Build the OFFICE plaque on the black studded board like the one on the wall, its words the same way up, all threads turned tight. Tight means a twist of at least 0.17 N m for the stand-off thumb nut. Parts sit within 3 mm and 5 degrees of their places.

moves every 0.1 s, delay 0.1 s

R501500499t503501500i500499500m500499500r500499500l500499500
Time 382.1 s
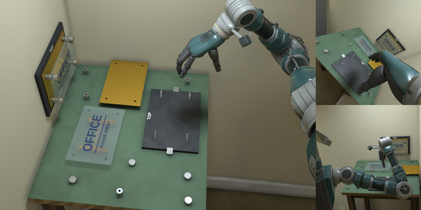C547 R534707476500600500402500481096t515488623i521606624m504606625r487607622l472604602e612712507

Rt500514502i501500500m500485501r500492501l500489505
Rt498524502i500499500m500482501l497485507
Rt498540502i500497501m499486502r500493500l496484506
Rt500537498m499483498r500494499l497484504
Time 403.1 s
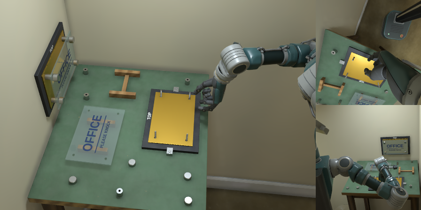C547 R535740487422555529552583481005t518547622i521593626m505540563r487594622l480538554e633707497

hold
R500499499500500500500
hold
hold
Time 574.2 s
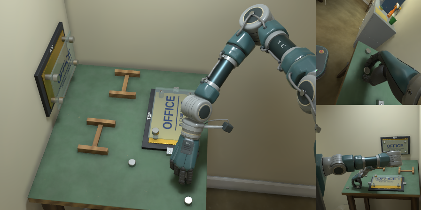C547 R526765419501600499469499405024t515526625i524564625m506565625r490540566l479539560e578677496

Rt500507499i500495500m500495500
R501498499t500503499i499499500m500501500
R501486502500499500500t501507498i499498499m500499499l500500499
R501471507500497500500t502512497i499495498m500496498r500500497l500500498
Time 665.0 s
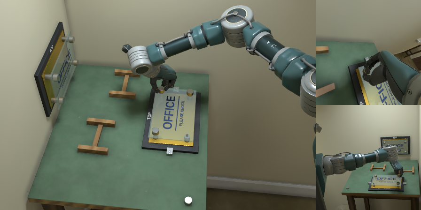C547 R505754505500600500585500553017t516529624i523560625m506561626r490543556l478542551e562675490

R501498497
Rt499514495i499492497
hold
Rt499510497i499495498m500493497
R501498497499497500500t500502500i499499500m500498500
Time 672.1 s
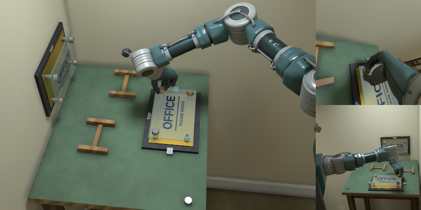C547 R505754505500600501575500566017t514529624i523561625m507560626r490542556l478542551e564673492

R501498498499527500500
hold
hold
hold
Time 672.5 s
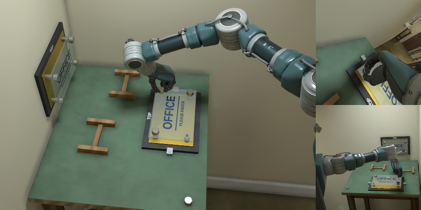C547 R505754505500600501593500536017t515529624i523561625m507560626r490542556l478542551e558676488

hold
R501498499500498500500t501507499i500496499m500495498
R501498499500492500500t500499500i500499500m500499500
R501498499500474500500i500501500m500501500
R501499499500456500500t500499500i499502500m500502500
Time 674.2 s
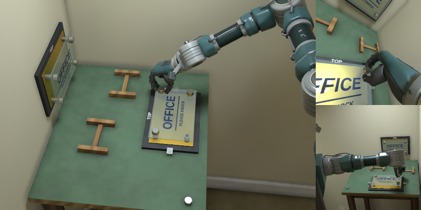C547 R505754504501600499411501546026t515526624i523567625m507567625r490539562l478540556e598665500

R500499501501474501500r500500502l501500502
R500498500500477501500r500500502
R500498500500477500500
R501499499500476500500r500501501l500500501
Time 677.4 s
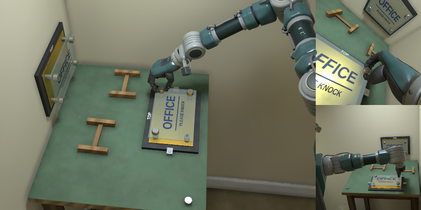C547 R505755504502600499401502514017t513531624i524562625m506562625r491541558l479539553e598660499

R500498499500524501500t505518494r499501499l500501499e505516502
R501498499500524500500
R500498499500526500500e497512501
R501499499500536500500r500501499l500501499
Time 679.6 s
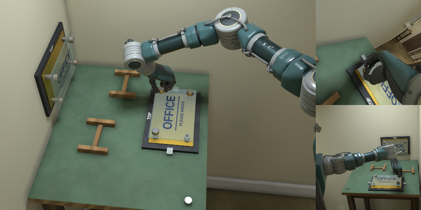C547 R504754505500600500593500537017t514530624i524562625m506562625r490542556l478542551e557675488

hold
hold
R502497499500498500500t503512497i498493498m500495498
R502497499500493500500t500503500i500498500m500499500
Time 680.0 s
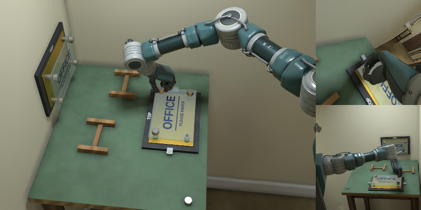C547 R505754505500600500593500537017t516530624i524562625m506561625r490543556l478542551e557675488

R502497500500475500500t499500500i500501500m500501500
R502498500500457500500t499499500i500501500m500502500
R502498499500446500500t500499499i500502499m500502499
R501499499500444500500t500499500i500503500m500503500
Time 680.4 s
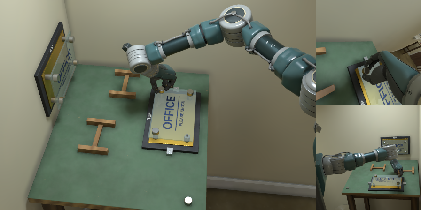C547 R505754505500600500576500565021t515527625i524564626m506563625r490543556l478542551e562673491

R501499500500444500500t500498499i500503500m500503500
R501499500500444501500
R501499499500444501500i500502500m500502500r500499501l500500501e545494513
R501499498500444501500i500501500r500498503l500500502
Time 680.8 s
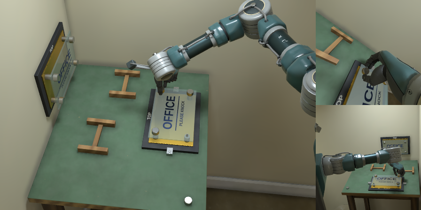C547 R505754505501600500508500600026t515526624i524567626m506566625r490543556l478542551e578671497

R501499498500444500500t500501500r500499503l500499503
R500499499500445501500r500499506l501498505
R500499499500448501500r500499505l500499503
R501499500499452501500r500500504e522493501
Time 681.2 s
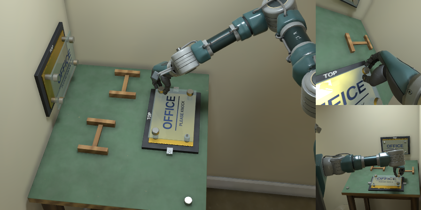C547 R505754504501600500435501576027t515526624i524568626m506567625r490541560l478540554e594667500

R500498500499459501500r500500502l500500502
R500498501500469501500r500500502
R499498500500475501500
R500499500500478500500r500500502l500500502
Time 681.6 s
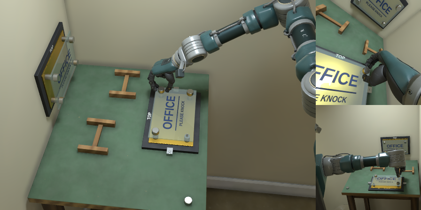C547 R505754504501600500404501527027t515526624i524568626m506567625r490541564l478540557e601664500

R500499500500478500500
R500499499500477500500
R501499498500475500500l501499501
R501499498500473501500
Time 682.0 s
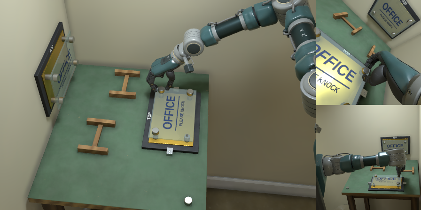C547 R505754505502600500400502496027t515526624i524568626m506567625r490541566l478540559e600664500

R501499498500473501500
R501499498500469500500
R501500497500460499500
R500499498500457500500
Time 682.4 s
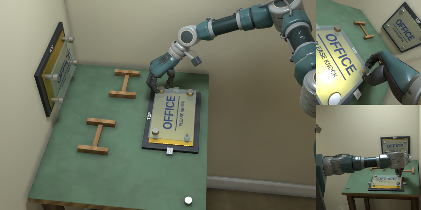C547 R505754505501600500409501459027t515526624i524568626m506567625r490541566l479539560e597669500

R499498498500471501500
hold
hold
hold
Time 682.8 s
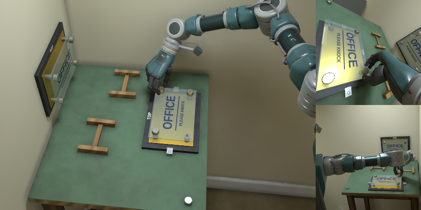C547 R504754504501600500433500426027t515526624i524568626m506567625r490541566l479539560e588671499

R502499499500500500500
Ri500499500
Rt500504500i500494500m500495500
R502501498500502500500
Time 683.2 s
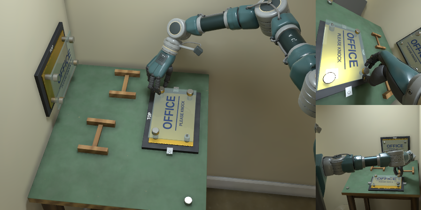C547 R505753504501600500433500426026t515526624i524567626m506567625r490541566l479539560e588671499

R502501498500503500500i499494500m500495500
R502500498500504500500t500499500i499496500m500495500
R501500499500504500500t500504499i499497499m500498499r500500499
R502500499500504500500t501512497i499495498m500496498r500500497l500500498
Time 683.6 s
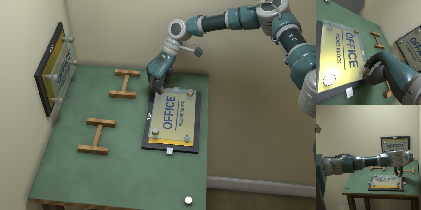C547 R505754504501600500430500429020t515527624i524562626m506562626r490541566l479539560e589671499

R502500499500514500500t502519495i499493497m499494497
R502500499500529499500m499493497r500500497l501500497
R502500499500540499500i499492497m500492497r500500497l501501497
R501499499501537500500
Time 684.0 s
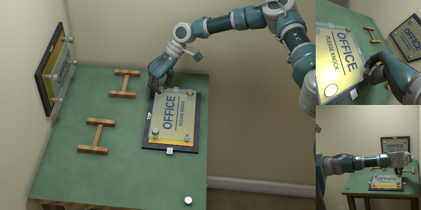C547 R505754504502600499413501451017t515530624i524562625m506563625r490541563l479539557e594670499

R501499500501529501500i498491497r499500497l500500498
R501499500500523501500r499500497l500500498
R501499500500522500500
R501499500500521500500r500501497l500501498
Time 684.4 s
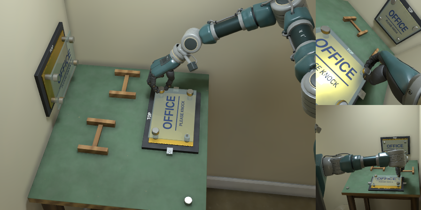C547 R505754504501600499401501489017t515530624i524562625m507563625r490540559l479540554e599665500

R501498499500521500500
R501499499500522500500
R501499499500523500500r500501498l500501499e503506501
R501499499500524500500
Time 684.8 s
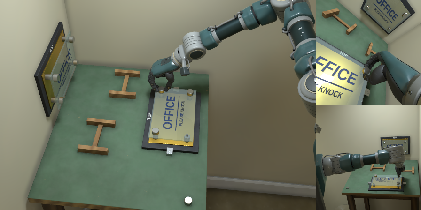C547 R505754504501600499402501519017t515530624i524562625m507563625r490541557l478540552e598660499

R501499499500525500500e503517502
R502499499501525500500
R502499499501532500500
R502500499500543500500e481510500
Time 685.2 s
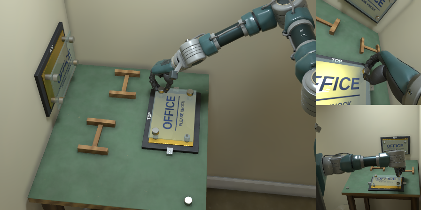C547 R505754504501600500414501551017t515530624i524562625m507563625r490542556l478541552e600665500

R502500500500552500500
R502500500500558500500
R502500500500562500500
R502500499500563499500
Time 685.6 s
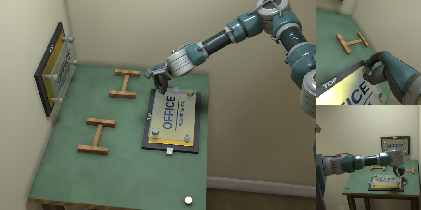C547 R504754504500600499471501596017t515530624i524562625m507563625r490542556l478541552e589669499

R502500499500563499500
R503499499500563499500e451505483
R503499499500563499500
R502499499500563499500
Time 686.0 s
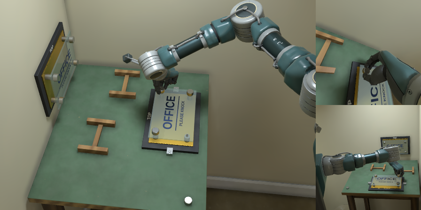C547 R504754505500600500556500583017t516530624i524562625m507562625r490542556l478541552e569672494

R503500498500553499500
R502499498500530500500
R502499499500510500500
hold
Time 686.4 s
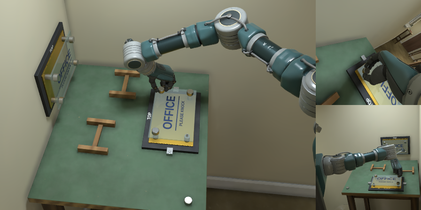C547 R504754505501600500593499536017t516530624i524562625m507562625r490542556l478541552e557675488

hold
R502499499500497500500t500510497i499495499m499495498r500501500
R502499499500491501500t500502500i500499500m500499500r500501500
R502499499500474501500t500499500i500501500m500501500r500499500
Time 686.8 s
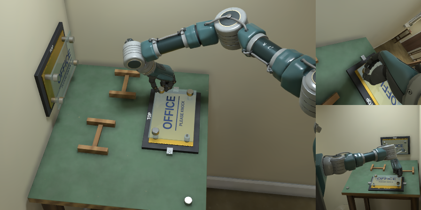C547 R505754505501600500593499537018t516529624i524562625m506562625r490542556l478541552e557675488

R502499499500455501500t500499500i500501500m500502500r500499500
R502500499500445500500t499499500i500502500m500503500
R501499500500443500500t499498500i500502500m500503500
R500499500500444500500
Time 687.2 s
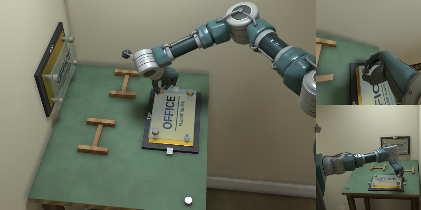C547 R505754505501600500554500584023t516527625i524564626m506565625r490542556l478541552e565673492

R500498499500444501500
R501499499500444501500t500501500i500502500m500501500r500499502l500499502
R501499499500444501500m500501500r500499506l500499504
R501499499500444501500t499501500m500501500l500499503
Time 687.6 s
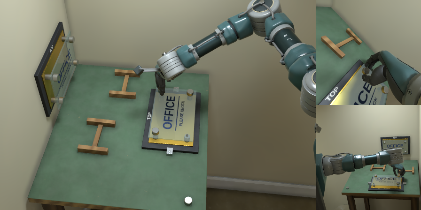C547 R505754505501600499478501598026t516526625i524566626m507566625r490541557l478541553e582670498

R501499499500445501500l501498503e541496506
R501499499500450501500r500500502l501498503
R501499499500456501500r500500502
R501499500499461501500r500500502
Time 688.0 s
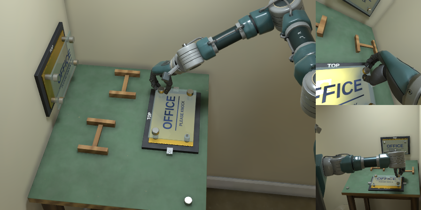C547 R505754504501600500418501558026t515526625i524567626m507567625r490540563l479538557e598668500

R500498500499468501500r500500502l500500501
R499498500500473501500r500500502l500500501
R500498499501476500500
R501499499501476500500l500501501
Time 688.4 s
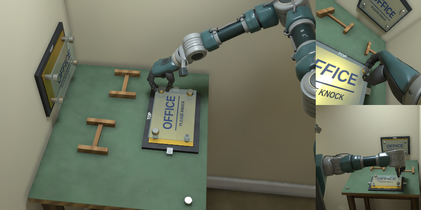C547 R505754504501600500401501517026t515526625i524567626m507567625r490540565l479538558e601664500

R501499499500475500500
R501500499500474500500
R500499498500473500500
R500499498500473500500
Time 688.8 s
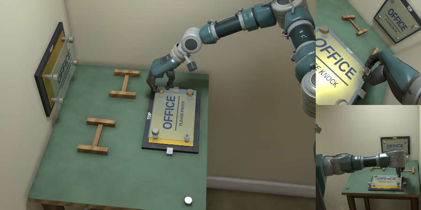C547 R505754505501600500402501482026t515526625i524567626m507567625r490540566l478539559e600666500

R501499498500469500500
R501499498500461500500
R501498498500457501500
R500498498500471501500
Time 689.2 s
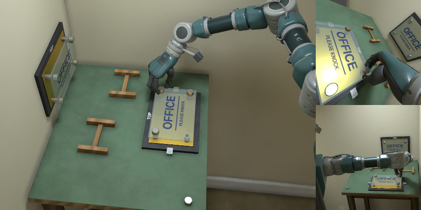C547 R505754505501600500421501439026t515526625i524567626m507567625r490540566l478539559e595670500

R500498498500488500500
hold
R502499499500500500500
hold
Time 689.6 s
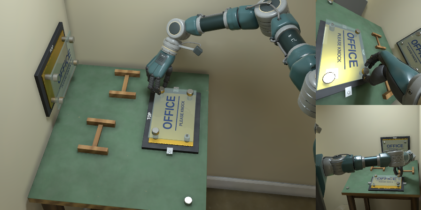C547 R504753504501600500433501425026t515526625i524567626m507567625r490540566l478539559e588671499

hold
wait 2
R501500499
hold
hold
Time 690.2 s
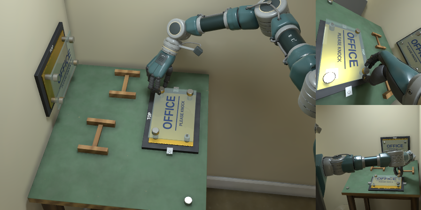C547 R505754504501600500433501426026t515526625i524567626m507567625r490540566l478539559e588671499

R501499498
hold
Rt500502500i500498500
R502499498500501500500t500506500i500494500m500495500
R502500498500502500500
R502500498500503500500t500501500i500494500m500495500
